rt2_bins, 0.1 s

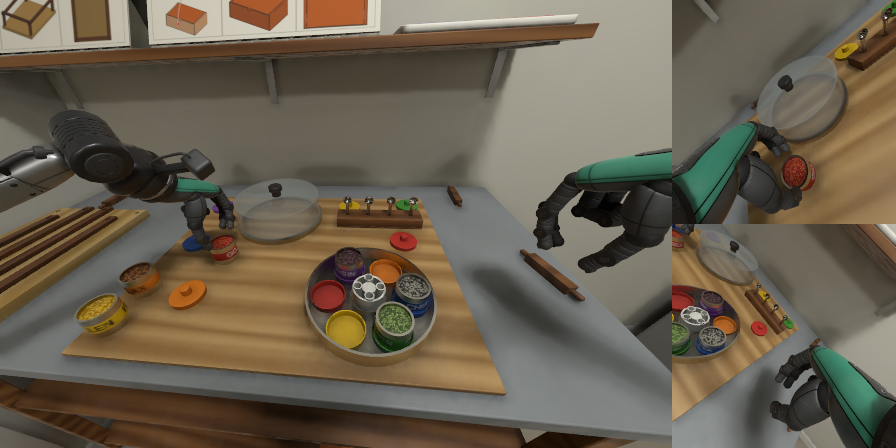R 473 -238 145, 1 0 -100, 94 34 1, 25, tips 15 27 124, 24 66 126, 6 67 125, -10 40 66, -21 39 60. L 571 284 73, 0 0 -100, -100 0 0, 51, tips 15 -13 125, 24 -80 125, 6 -80 125, -10 -40 66, -21 -39 60. Base. Camera 249 10 330, 81 10 -58, 10 -99 -4

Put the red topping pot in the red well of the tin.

0 128 128 128 128 128 128 188 128 128 128 128 128 128 128 128 128 128 128 128 128 128 128 128 128 123 128 128 128 139 128 127 128 128 130 128 128 130 128 128 128 128 128 128 128 128 128 128
